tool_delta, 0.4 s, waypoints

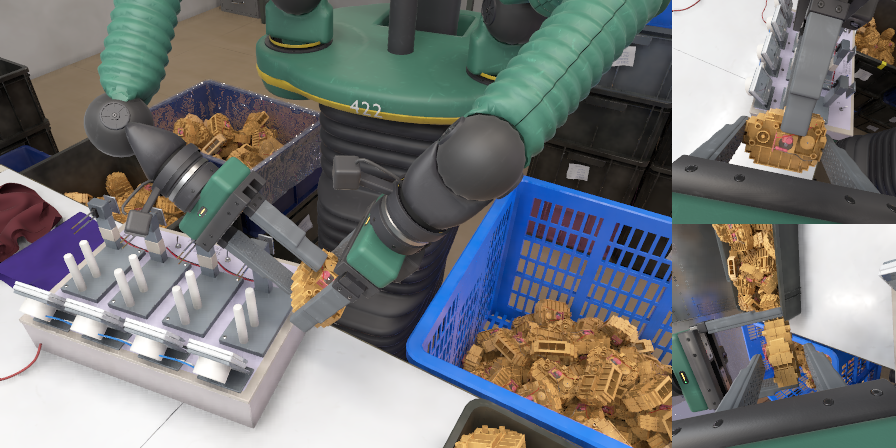R -45 432 444, 76 59 -29, -55 81 21, 53. L -21 450 431, -54 81 20, 35 0 94, 90. Camera 685, 0 63 78, 100 1 0

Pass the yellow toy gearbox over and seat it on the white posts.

R500499502500500500460 L500500500500500500496
